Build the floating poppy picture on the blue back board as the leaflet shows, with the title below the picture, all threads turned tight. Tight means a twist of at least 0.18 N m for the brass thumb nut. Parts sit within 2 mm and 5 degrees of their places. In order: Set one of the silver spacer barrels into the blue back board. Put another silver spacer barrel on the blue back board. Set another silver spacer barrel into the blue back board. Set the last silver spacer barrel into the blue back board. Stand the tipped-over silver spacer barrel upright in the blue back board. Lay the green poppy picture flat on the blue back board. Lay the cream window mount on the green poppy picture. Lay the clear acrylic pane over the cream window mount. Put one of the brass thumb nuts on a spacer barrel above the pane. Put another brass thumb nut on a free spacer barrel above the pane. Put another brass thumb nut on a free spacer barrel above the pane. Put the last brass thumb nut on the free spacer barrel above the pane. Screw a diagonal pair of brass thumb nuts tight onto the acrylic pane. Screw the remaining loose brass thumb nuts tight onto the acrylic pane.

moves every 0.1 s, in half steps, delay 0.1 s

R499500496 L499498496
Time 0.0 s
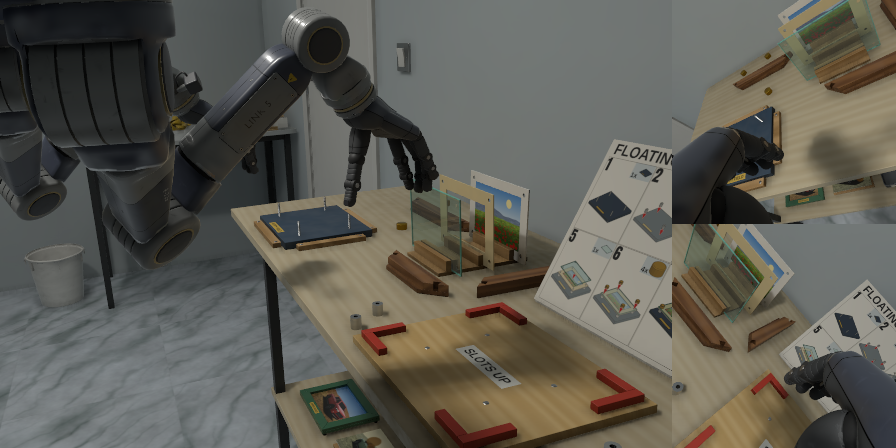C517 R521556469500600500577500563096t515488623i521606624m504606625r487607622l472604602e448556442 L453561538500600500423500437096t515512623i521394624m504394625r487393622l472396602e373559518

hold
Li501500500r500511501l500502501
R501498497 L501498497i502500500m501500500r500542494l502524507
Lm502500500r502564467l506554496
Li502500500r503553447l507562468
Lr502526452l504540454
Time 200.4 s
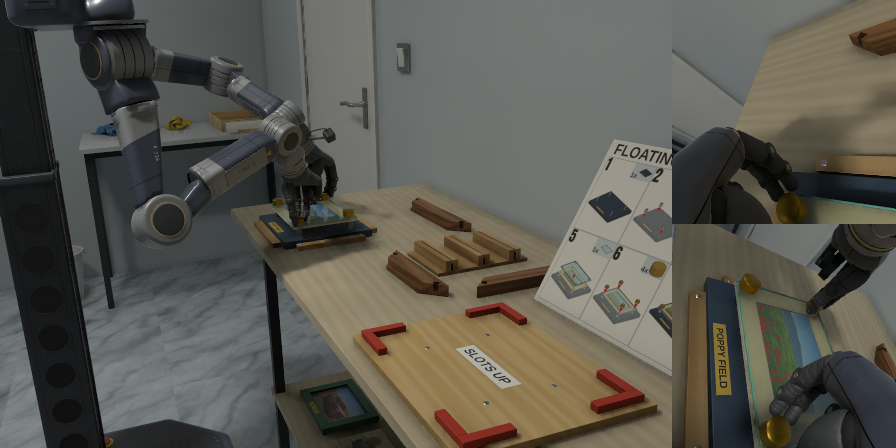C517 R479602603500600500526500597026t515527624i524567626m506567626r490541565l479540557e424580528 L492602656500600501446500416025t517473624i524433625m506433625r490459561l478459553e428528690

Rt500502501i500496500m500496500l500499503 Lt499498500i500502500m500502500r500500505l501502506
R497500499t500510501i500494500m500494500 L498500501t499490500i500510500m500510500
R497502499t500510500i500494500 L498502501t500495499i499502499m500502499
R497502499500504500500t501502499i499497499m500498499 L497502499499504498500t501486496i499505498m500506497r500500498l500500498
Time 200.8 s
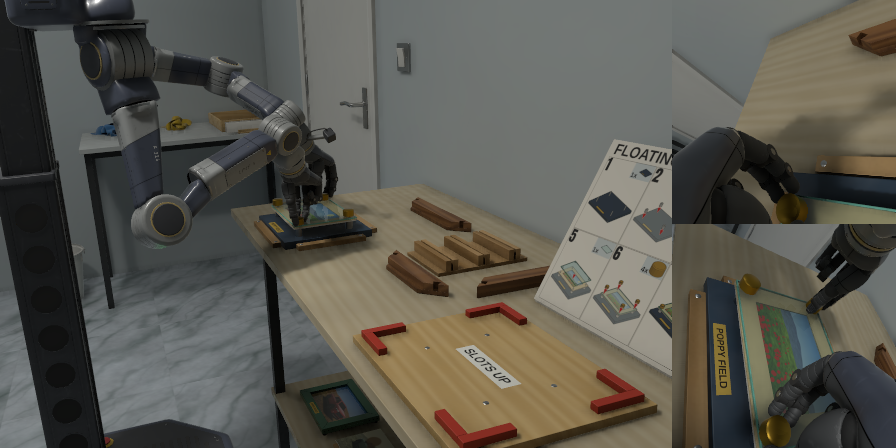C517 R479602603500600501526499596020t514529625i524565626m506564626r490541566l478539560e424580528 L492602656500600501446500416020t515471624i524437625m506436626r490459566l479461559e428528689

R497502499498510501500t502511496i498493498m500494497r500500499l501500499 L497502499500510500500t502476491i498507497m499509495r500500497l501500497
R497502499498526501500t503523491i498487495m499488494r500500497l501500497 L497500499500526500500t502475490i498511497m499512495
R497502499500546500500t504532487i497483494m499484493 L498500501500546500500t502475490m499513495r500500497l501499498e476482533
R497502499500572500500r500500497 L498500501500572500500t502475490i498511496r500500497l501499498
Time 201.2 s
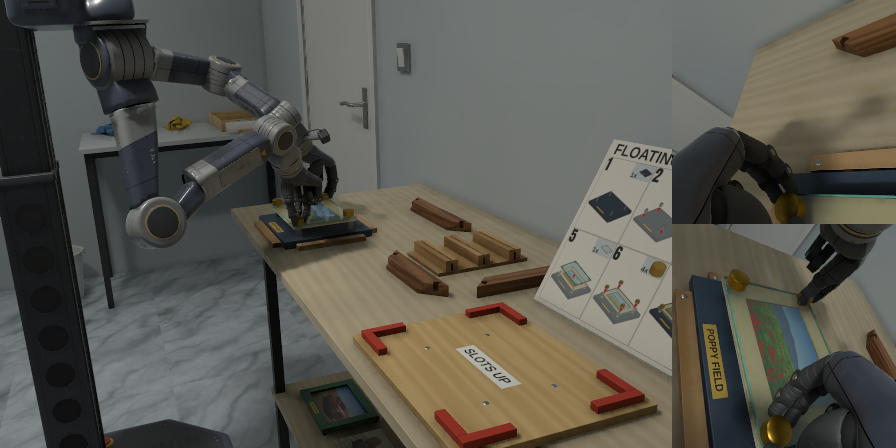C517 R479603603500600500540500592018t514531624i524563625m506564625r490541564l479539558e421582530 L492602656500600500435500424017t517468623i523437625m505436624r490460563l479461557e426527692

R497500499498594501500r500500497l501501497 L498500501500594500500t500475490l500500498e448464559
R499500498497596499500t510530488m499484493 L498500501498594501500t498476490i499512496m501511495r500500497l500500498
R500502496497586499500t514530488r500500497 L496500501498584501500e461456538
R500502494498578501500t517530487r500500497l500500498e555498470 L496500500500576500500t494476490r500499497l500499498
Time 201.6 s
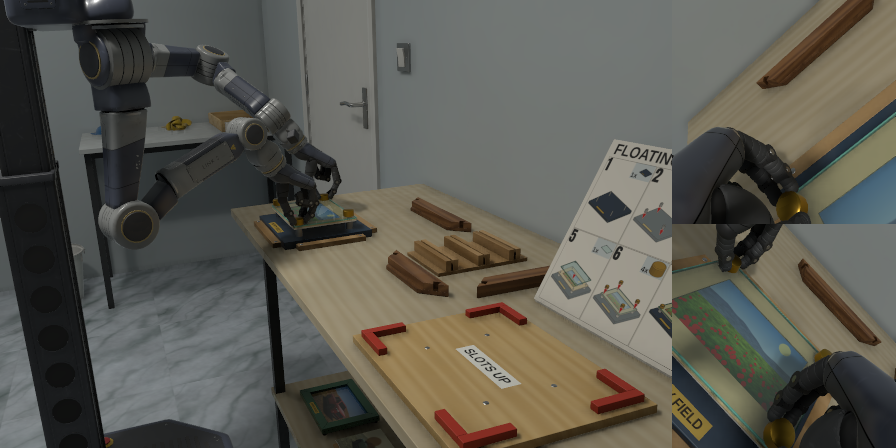C517 R479603604500600500587500549015t505532623i524560625m506564625r491540561l480540555e404584542 L492602656500600500402500480016t521468623i523436625m505437624r490460560l479460554e417520702

R499500492500570500500 L497500499500568500500
R502500493500560500500t518530488m500483493r499501497l500500498e545498489 L497500499498558501500e515432490
R502500493500538500500e565492492 L498498501500536500500t493477490r500499498l500499498
R500500496498516501500t520531487l500501499
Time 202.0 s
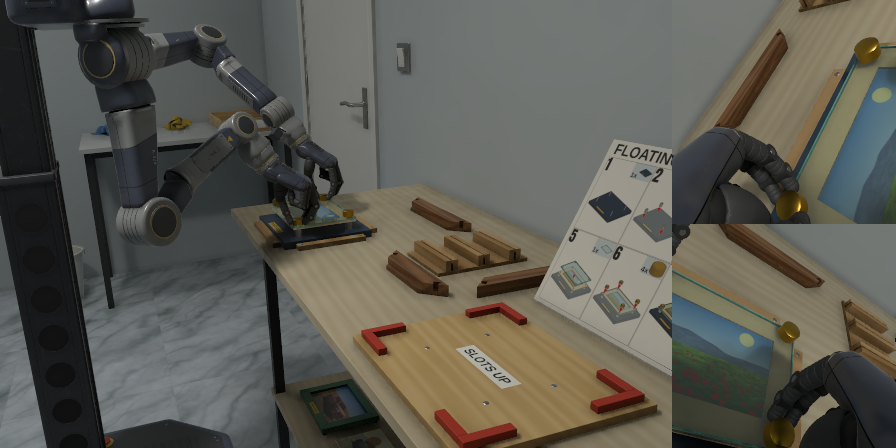C517 R479603604500600501600500505015t506532623i524560625m507564625r490541558l479540553e415583539 L492602656500600500404500527016t521467623i524435625m506437624r490459558l479459552e416508704

L497498499500502500500t491477490
Rt521532486r500501499l500501499 Lr499499499
Rt514526491i498490497m498486495 Lt496483494i498511497m500509497
R497498493500496500500t507510498i499496499m499495498 L497498499501494502500t497493498i499504499m500504499r500499500
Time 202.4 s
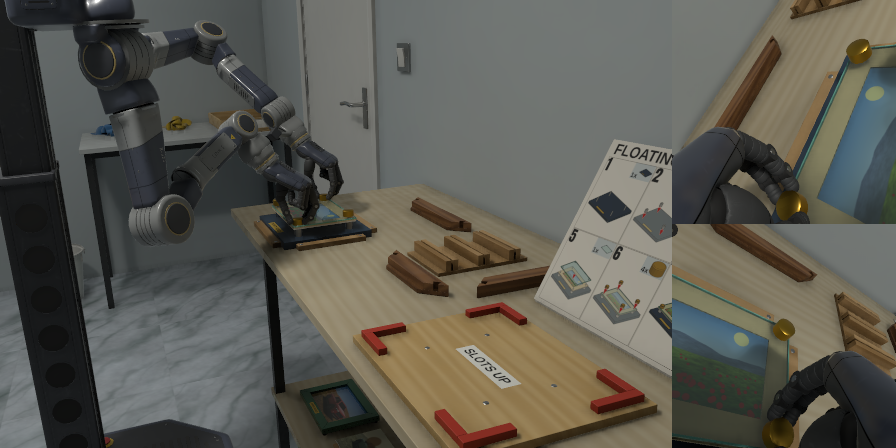C517 R479603604500600500600500502016t507531623i524560625m507564625r490542557l478541552e421583537 L492602656501600500404501529016t520467623i524435625m506436624r490458556l478458551e416506704

R496496491500488500500t499499500i500501500m500501500r500499501l500499501 L499498496501484502500t501501500i500499500m500499500r501501500
R497496493501468502500t499498500i499501500m501502500 L498498494501460502500t500502500i500498500m500498500
R497498493501446502500t499496499i499502499m501503499 L499498496500436500500e496562500
R498498494500434500500t500496499i499503499m500503499 L501498497501422497500
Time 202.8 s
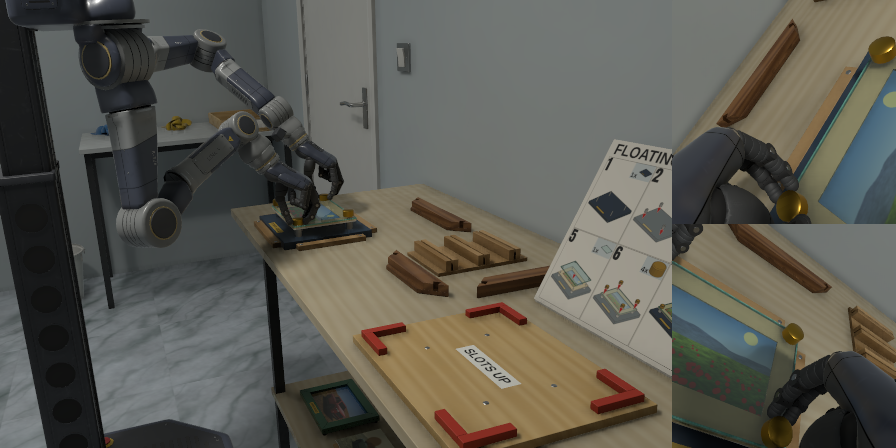C517 R479603603499600500598501520020t506530624i524564626m507566626r490541558l478540552e415584538 L492602656499600500400499508021t521470623i524433625m505434625r491458556l478458551e415511705

R499496498502426499500t500496500 L501498497501412497500e531554469
R500496500502420499500m500502500 L503498497500406500500m500501500
R501498497502420499500m500500501 L505498496501404502500t501498500e556538440
R503500497502432499500t502499500m500498500r500500502l501500502 L502500495501404502500t501497499i500502500
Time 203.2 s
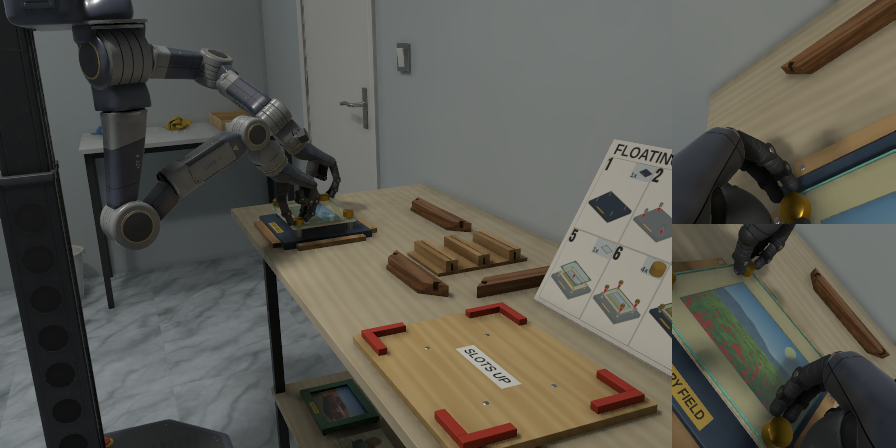C517 R479602603500600499572501569027t506526623i524566625m507569625r490541558l478540552e405584542 L492602656500600499417500444023t520472624i524433625m505434625r491459556l478458551e420523699

R501498497502462499500t505500501i500500501m499498500r500498503l501499502 L501500497502402499500t501496499e555530425
R497498499t505500501r500500502l501499502 L497500499503416501500t501495499i500501500
Rr500500502l500500502 L496498500501454502500t501495499
Rr500500502l500500502 L496500500
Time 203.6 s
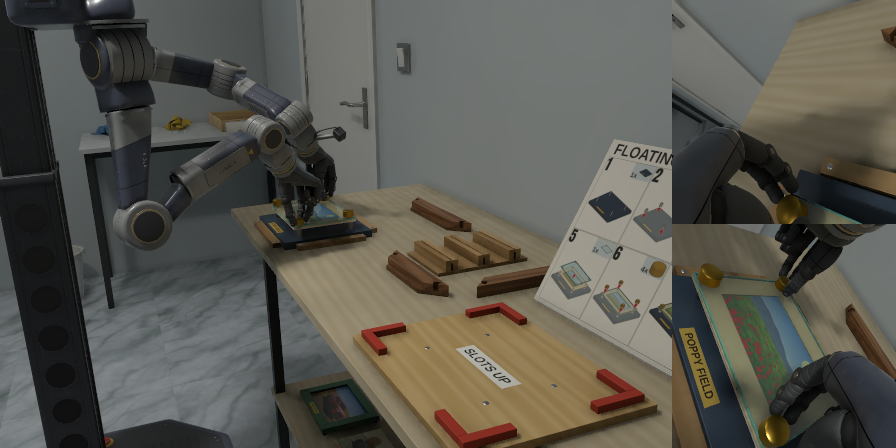C517 R479602602500600500553500585027t511525624i524567626m507568625r490540560l479539554e413583536 L493602655500600500467500406021t521470623i524434625m505435625r491459556l478458551e431529685

Rr500500502 Lt501496499
hold
Lt500496499
Rt504503500i500497500m500498500r500500504l500500503 Lt494502500i500502500m501501500r499501507l501502506
Rt504511500i500494500m500490500 Lt494504501i500504500m501504501r499501510l501503509
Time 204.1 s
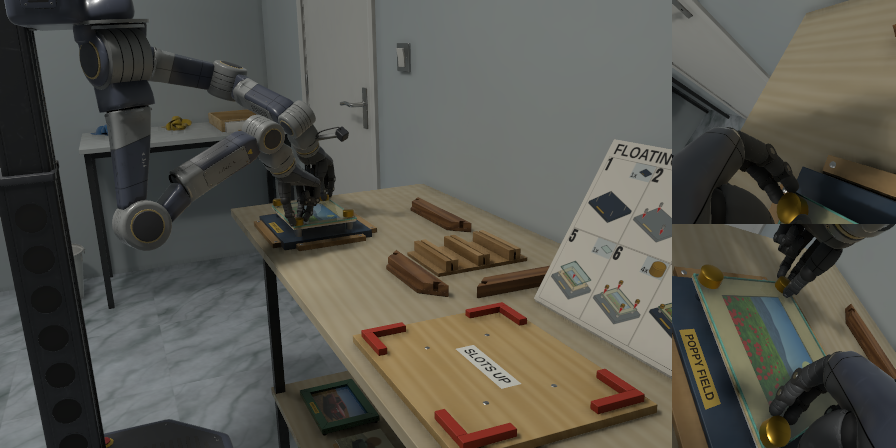C517 R479602602500600500554500584027t511525624i524567626m507567625r490540562l478539556e412583536 L492602655500600500469500405020t521470623i524434625m505435625r491459556l478458551e431530684

R498502501t503511500i500497500m500490500 L498502501t494504501i500504500m501501501
R497502499500504500500t501505499i499497499m500499499 L498502501500504500500i500505500m500498500
R497502499500508500500t502515494i498493497m499497496r500500498l501501498 L497500499500510500500i500501500m500500499
R497502499500524500500t503525489i498487495m499491494r500500497 L497498497500524500500t500490498i499504499m500506498r500500499l500499499
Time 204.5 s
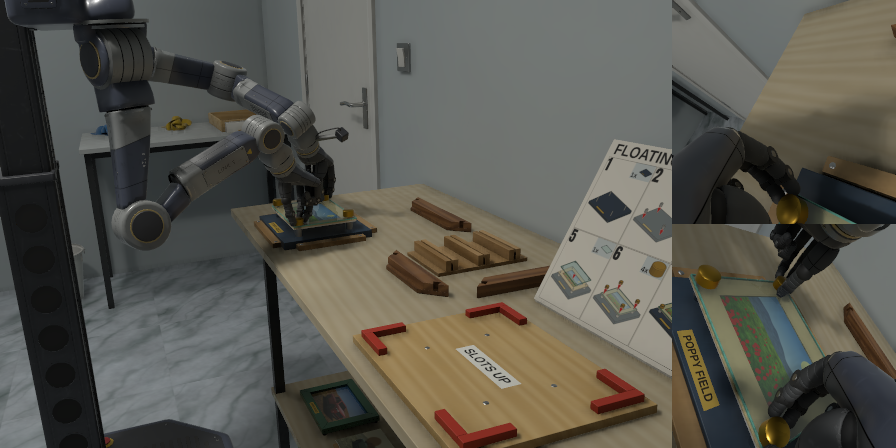C517 R479602602500600500555500583020t514529625i524565626m507564626r490540566l478539559e412583536 L493603656500600500467500406023t515474624i524438626m506435625r490460566l479461559e431530684

R496502500500542500500t504529488i498485495m499488495l501501497 L497500497500542500500t501482495i499507497m500511497r500500497l500500497e484486530
R496500500500556500500t504529488i498484495m499487495r500500497l501500498 L497500499499564498500t501485496m500508497l501500497
R497500499500564500500t506528489r500500497l500500498 L497498499499584498500t501484495i499509497m499509497r500500497l501500497e455470562
R497500499497568499500l500500498 L497498499500592500500t498481494i498510497m499510496r500500497l501499497
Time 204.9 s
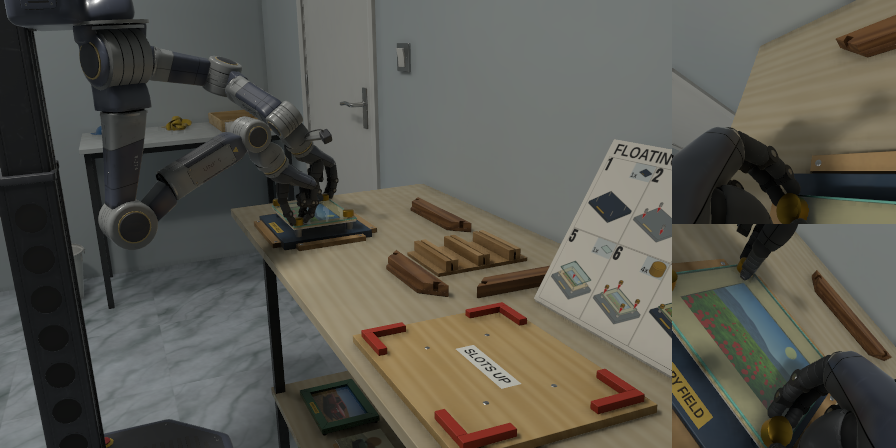C517 R479603603500600501580500560016t510532623i524562625m505564624r490540562l479540556e403584543 L492603656500600500434500425018t518471624i524438625m506438625r490460563l479461557e427528691

R497500497498568501500t511527489m500486494r500500497l500500498 L497500497500594500500t497478492i498512496m499510496e451462555
R498502494500568500500t515527489l500501498e590498455 L497498497498594501500t494476491i498514495m500510495r500500497l500500498
R500500494500566500500 L496498495498594501500t492474490i497516494m501510495r500499497l500500498
R498498494500544500500t519525490m500484493r500501498l500501498 L496498495500584500500t489475490l500500498e487444516
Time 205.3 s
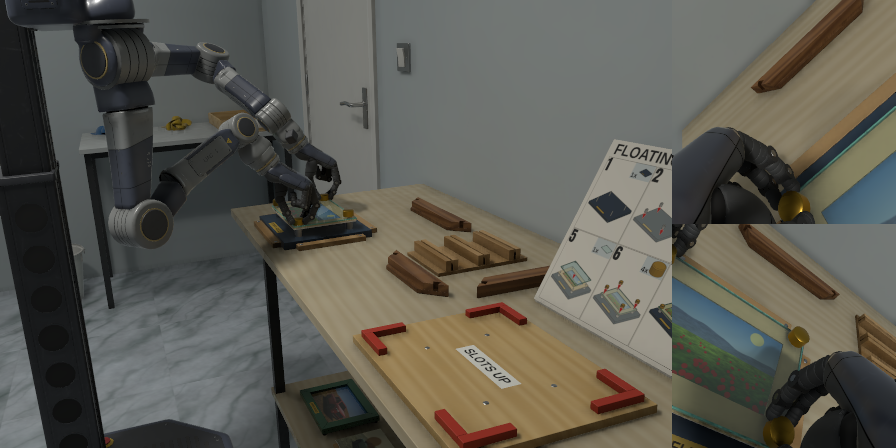C517 R479603603500600500599500514013t504534622i525561625m506564625r490540559l479540553e411584539 L492603656499600500401500486015t525469623i524436626m505441624r490460560l479460554e417519703

R497498497500518500500t520525490m500486494r500501498l500501498 L495500491498570501500t488476490i497520493m501508496r500499497l500499498
Rt522526490i496486495 L496498491497546499500t489475490i498522492m500507497e523442482
L497498486t498476491i498527491m500506498r500499498l500499499e517472487
Rt523526489i496486494r499501499 Lt506482494i498528490m500505499l500499499
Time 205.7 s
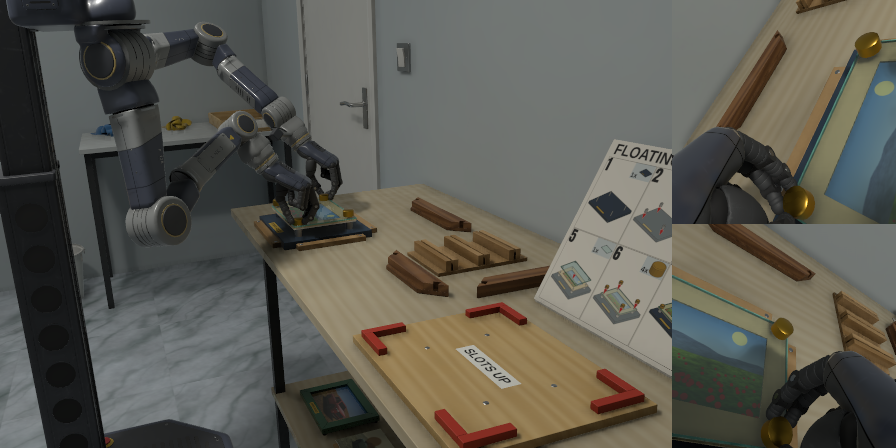C517 R479603603500600500600500501013t504534622i525561625m507563624r490541557l478542551e420583537 L493603658501600501404501528004t507460620i522434626m506447622r490459557l479460552e416506704

Lt510482493i499521493m500507497r500499499
Rt524527489i495485494
Rt525527488r500501499 L488496481499498503500t509487495i498517494m499505497r500499501l500500501
L490496478499492503500t508499500i500508497m500497500r500501502l501502502
